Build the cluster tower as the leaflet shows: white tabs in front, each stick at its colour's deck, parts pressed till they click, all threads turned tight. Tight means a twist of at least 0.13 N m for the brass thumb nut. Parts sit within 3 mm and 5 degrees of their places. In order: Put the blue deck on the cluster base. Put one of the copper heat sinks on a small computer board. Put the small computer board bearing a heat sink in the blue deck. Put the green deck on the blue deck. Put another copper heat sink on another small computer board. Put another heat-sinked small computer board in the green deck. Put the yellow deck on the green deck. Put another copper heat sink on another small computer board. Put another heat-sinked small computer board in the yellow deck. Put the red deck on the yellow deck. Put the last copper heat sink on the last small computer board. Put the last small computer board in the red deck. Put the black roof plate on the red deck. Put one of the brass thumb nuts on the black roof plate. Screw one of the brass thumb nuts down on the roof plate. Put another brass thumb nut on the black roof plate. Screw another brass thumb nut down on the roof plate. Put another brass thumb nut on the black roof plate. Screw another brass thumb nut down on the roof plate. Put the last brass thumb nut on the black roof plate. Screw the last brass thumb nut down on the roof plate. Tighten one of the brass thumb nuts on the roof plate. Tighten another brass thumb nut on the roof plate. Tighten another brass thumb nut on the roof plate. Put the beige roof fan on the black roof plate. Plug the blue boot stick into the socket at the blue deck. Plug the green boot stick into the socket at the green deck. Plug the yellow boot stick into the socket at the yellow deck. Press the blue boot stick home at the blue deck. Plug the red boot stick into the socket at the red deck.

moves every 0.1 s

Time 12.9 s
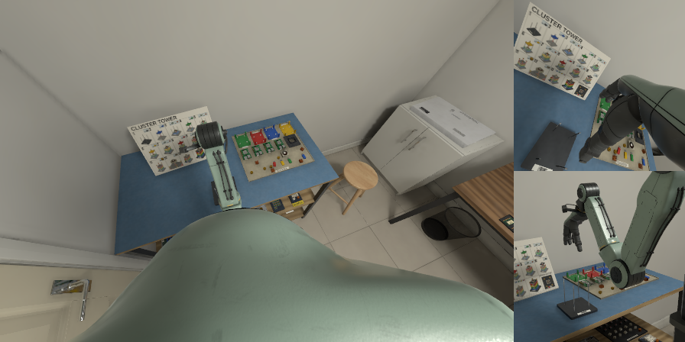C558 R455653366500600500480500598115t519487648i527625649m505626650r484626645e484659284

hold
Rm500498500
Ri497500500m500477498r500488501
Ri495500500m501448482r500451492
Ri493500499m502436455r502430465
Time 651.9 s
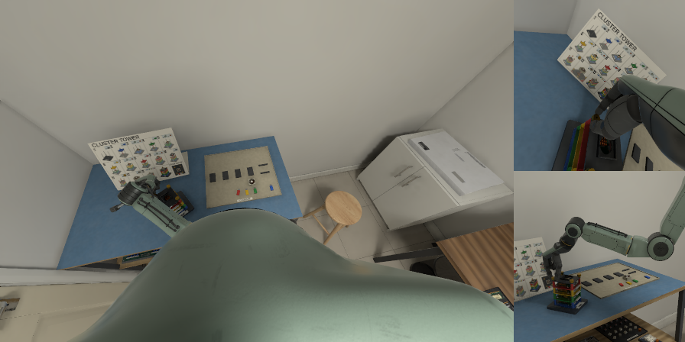C558 R372699337500600500457500590005t520539649i521573650m508552590r487548579e461659267

R499500500499531500500t501514496i502487496r500500496
R500500499500535500500i502488496m500500496r500500496
R500500499500537500500t504514496i502488496m500500496r500500497
R500499500500538499500m500500496r500500497
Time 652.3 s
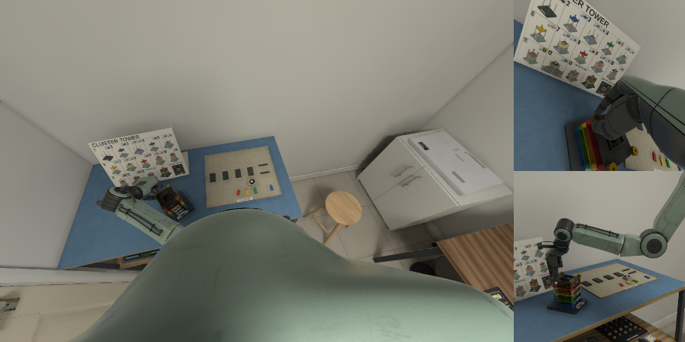C558 R372699337499600500506501600003t517540648i522571650m508553584r487548574e452654268

R499499500500539499500m500500496r500500497
R499499500500539499500t506513496m500500496r500501497
R500499500500529499500t507513496m500500496r500501497
R500499500500513499500
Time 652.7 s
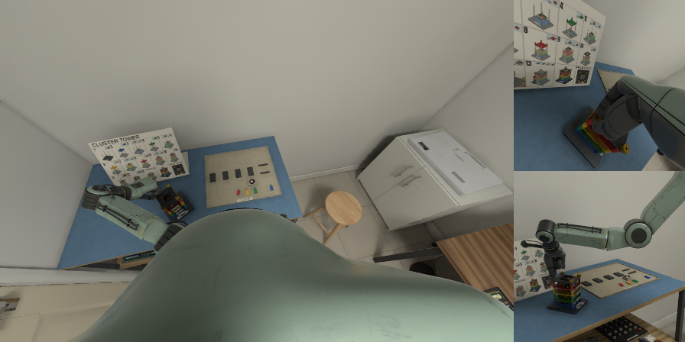C558 R373699337499600501556500583002t515540648i522571650m508553579r487549571e438644273

Rt509513496m500501497r500501498
hold
Rt509512497i501489497r500501498
Rt503506499i500495499r500500499
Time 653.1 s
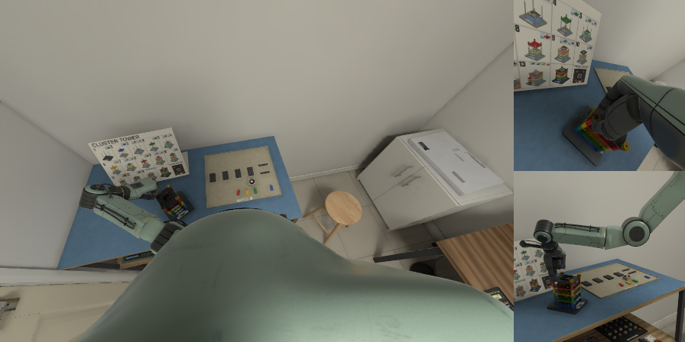C558 R372699337500600500558500582003t517540648i522571650m508554576r487550568e436643273

Rt499500500i500500499m500499501r500499501
R500497500t499500500i500500499
R500494500t500499500i500501500
R500487500499498499500
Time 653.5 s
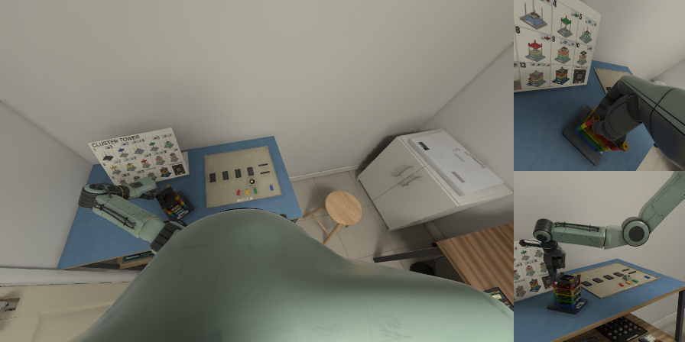C558 R372698337500600500558500582005t515539648i522573650m508553577r487549569e436642273

R501480499499495498500
R500483500499490497500t502497500i499504500m500500502r500499504
R500493500499485496500t503496500m500499508r500499507
R499499500499483495500i499504500m500501506r500499507
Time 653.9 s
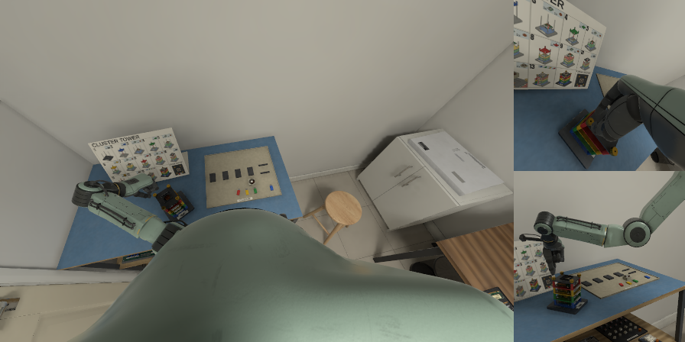C558 R372691337504600499545499589009t517536648i521576650m508552580r487548573e438644272

R499501500498482495500t502498500m500500504r500500506
R499501500498482495500m500500503
R499501500499482495500t501500501m500500503
R499500500499482495500m500500503
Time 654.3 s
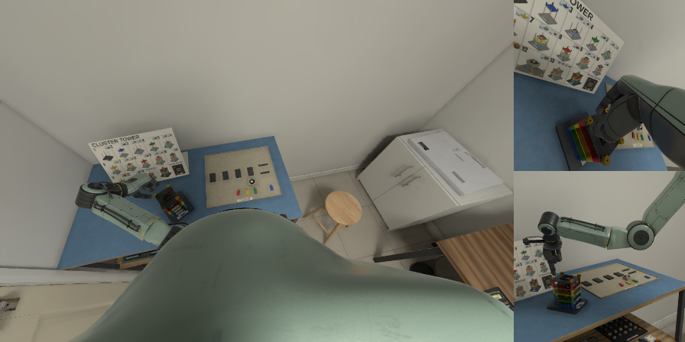C558 R372692337512599499519499598012t519534648i521578650m508552586r487548579e441646271

R500501499499482495500m500500503r500500501
R500501500499482495500m500500503
R500501500499482495500
R500501500498483495500
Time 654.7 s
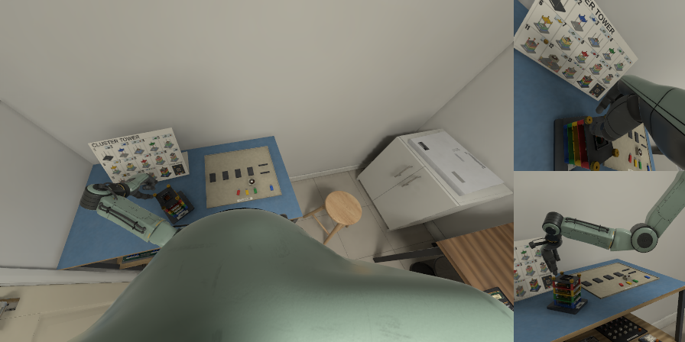C558 R372692337521598502491500600011t519535649i521578650m508552589r487548580e444649270

R499500500498483495500
R499500499499482496500
R499501499499482496500
R500501499498482495500
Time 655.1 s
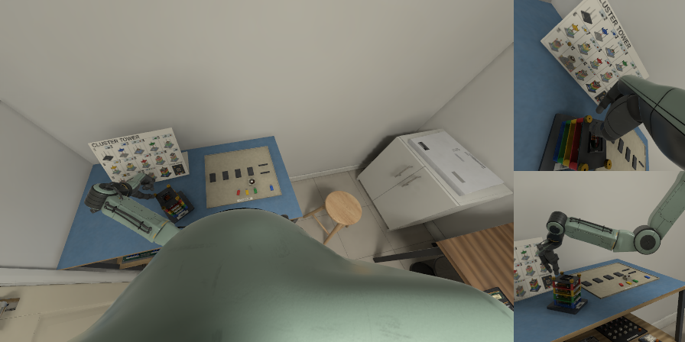C558 R372692337526596505468504595011t519535649i521578650m508552589r487548580e447651269

R500500499498482495500
R500501499499482495500
R500501500499482495500
R500501500499482496500
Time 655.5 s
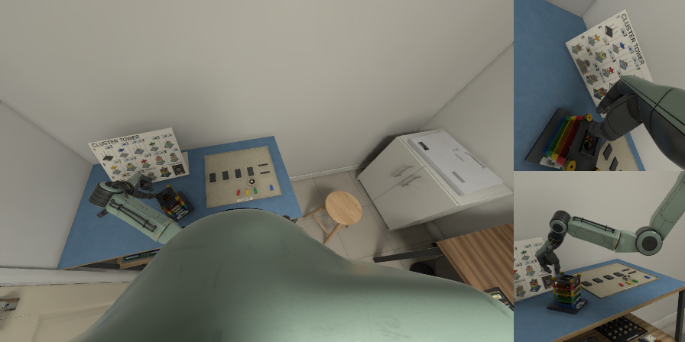C558 R372692337532594512440510580011t519535649i521578650m508552589r487548580e450652270

R500501499499482496500
R500501498499482497500
R500501499499482497500
R501501499500482497500
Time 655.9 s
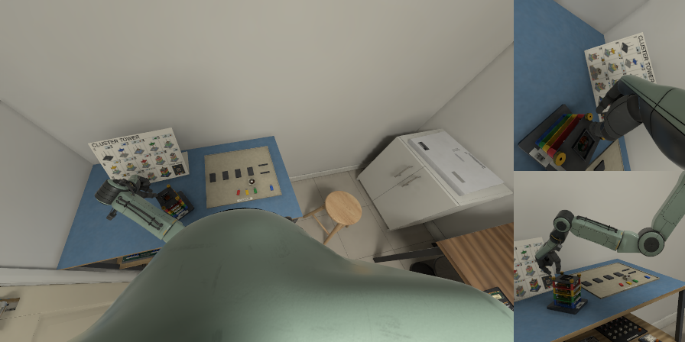C558 R372693337533592521421515560011t519535649i521578650m508552589r487548580e452654270

R501500499500482498500
R501501499500482499500
R501500499501482499500
R502501499501481499500
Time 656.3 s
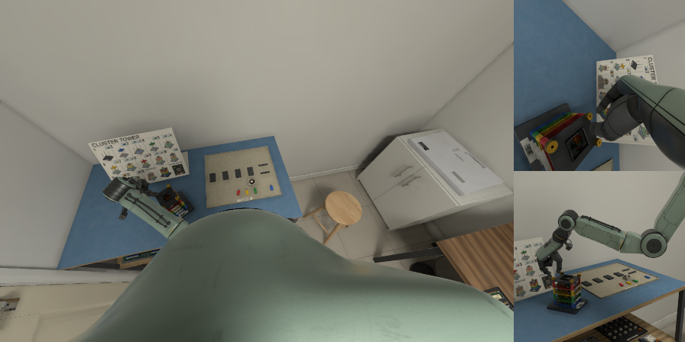C558 R372693337529591530408517536011t519535649i521578650m508552589r487548580e456656270

R501501499501481500500
R501501499501482500500
R502501499501482501500
R502500499501481502500
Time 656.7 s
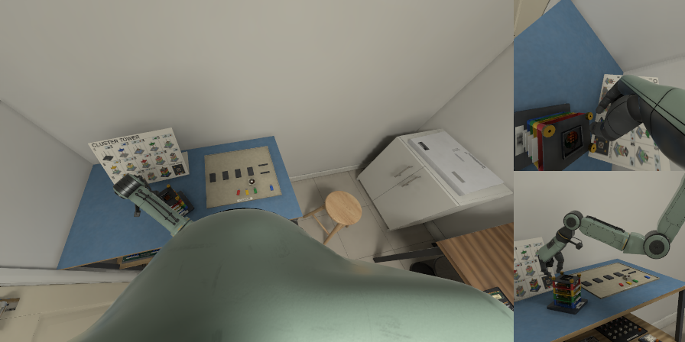C558 R372693337518590539402516508011t519535649i521578650m508552589r487548580e460657270

R503500499501482502500
R503501500501482502500
R502502500501482503500
R502501500501482504500
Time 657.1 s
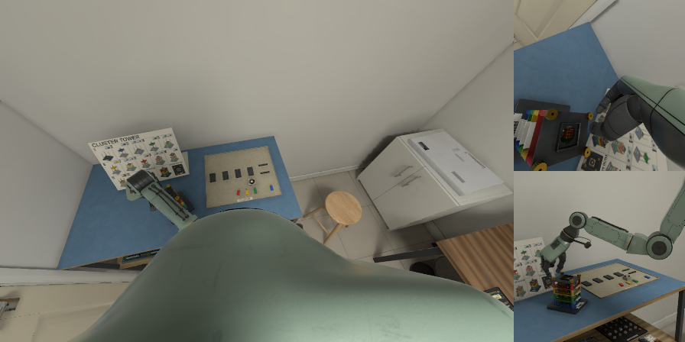C558 R373694337503590544403513481011t519535649i521578650m508552589r487548580e464659271

R503500500502482504500
R503501500502482504500
R503501501501482504500
R503501501501482505500
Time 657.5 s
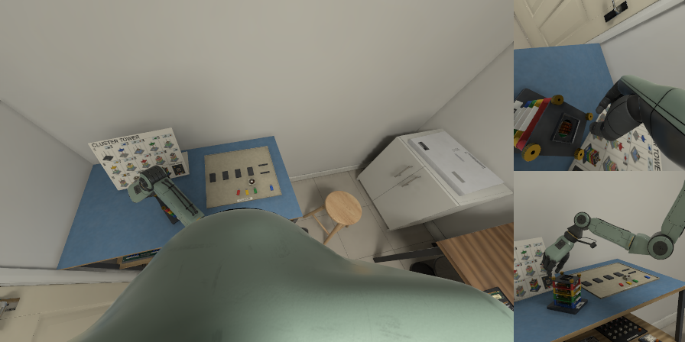C558 R373694337487588545410508458011t519535649i521578650m508552589r487548580e468659272

R502501501501482505500
R502502501501482505500
R502501501501482505500
R502501501501482505500
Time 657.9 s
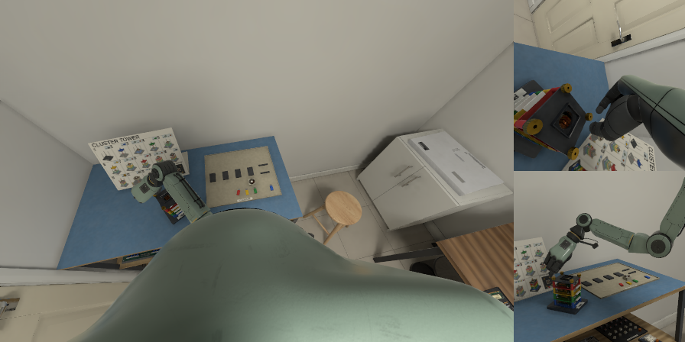C558 R373694337468585541424503435011t519535649i521578650m508552589r487548580e469659276

R502501502502483505500
R503501502502483505500
R502501501501482505500
R502501502501482505500
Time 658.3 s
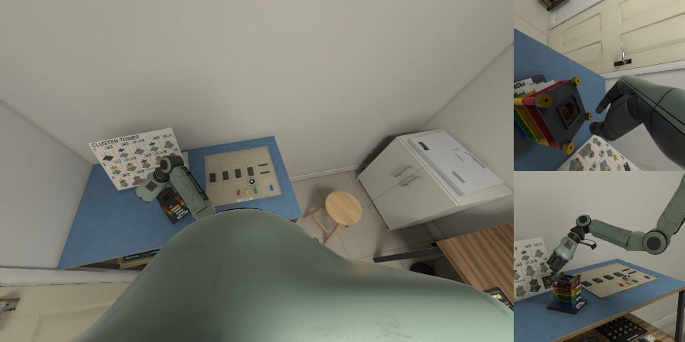C558 R373694337449580531448499415011t519535649i521578650m508552589r487548580e468656281

R502502502501482505500
R501501502501482505500
R501501502501482505500
R501501502502482504500
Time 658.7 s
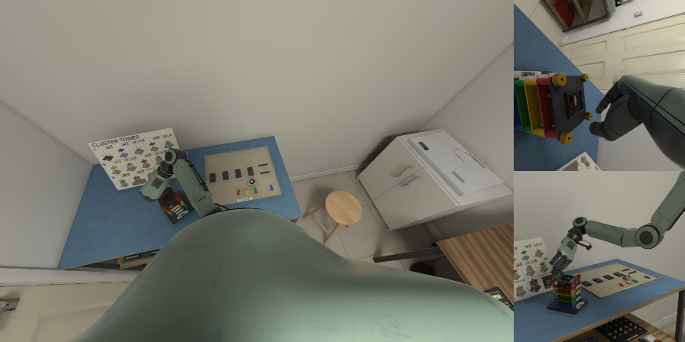C558 R373695337436575516473498404011t519535649i521578650m508552589r487548580e465652289

R501501502502482504500
R501501502501483505500
R501502502501483504500
R501501502501488503500
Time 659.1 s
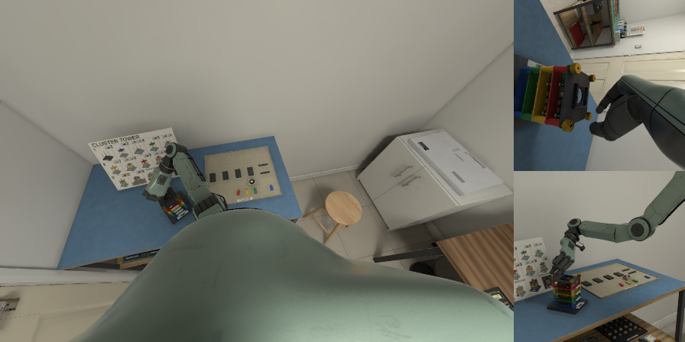C558 R373695337428570500500499400011t519535649i521578650m508552589r487548580e460644298

R500500501501495501500
hold
R500499499
hold
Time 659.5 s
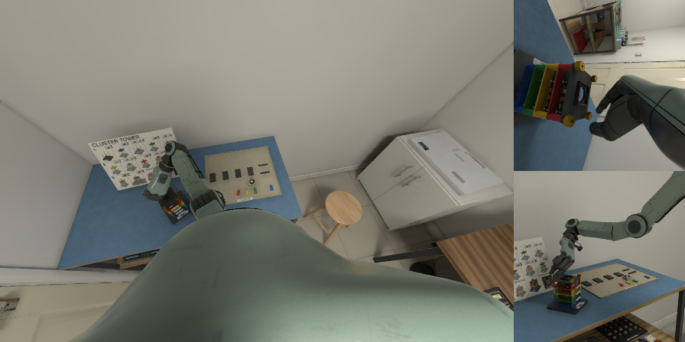C558 R373695337428569497504500400011t519535649i521578650m508552589r487548580e459642300

hold
hold
hold
hold
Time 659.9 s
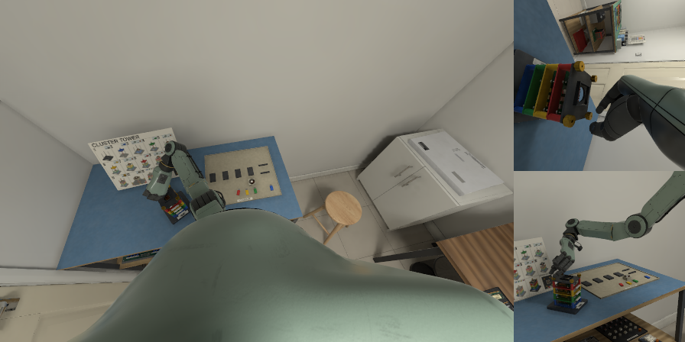C558 R373695337428569497504500400011t519535649i521578650m508552589r487548580e459643300

R501504500
R501509500
R501510500
R501509500499500499500
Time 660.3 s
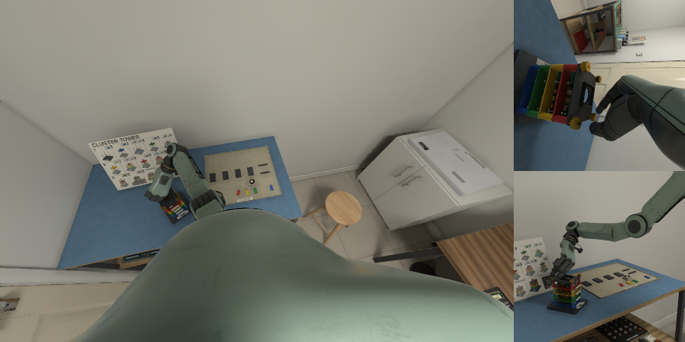C558 R374699337428569497504500400011t519535649i521578650m508552589r487548580e459642300

R501506500
hold
hold
Rt500503500i500499500
Rt500506500i500496500
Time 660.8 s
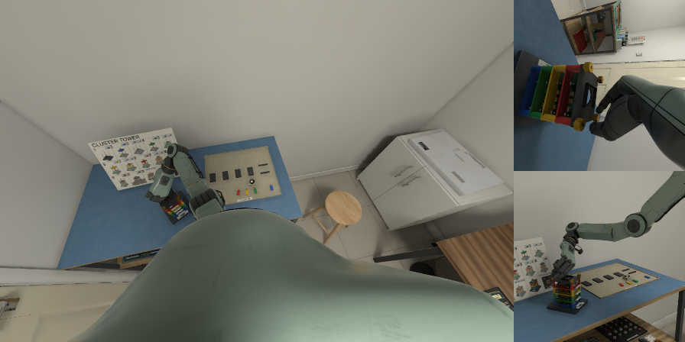C558 R374700337428570496504499400011t519535649i521578650m508552589r487548580e458642301

hold
Rt500506500i500495500
Rt500501499i500495500
Rt500503499i500499500
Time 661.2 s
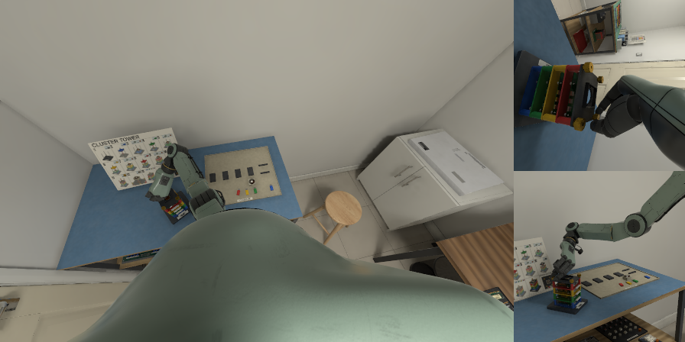C558 R374700337428570496504499400004t519540650i521574650m508552589r487548580e458642301

Rt501513496i502489496m500500499r500500498
Rt503525492i504479492m500500496r500500496
R500500500500501500500t504532487i505472488
R500500499501508500500m500500496r500500496
R500500497501515500500i503472488m500500496r500500497
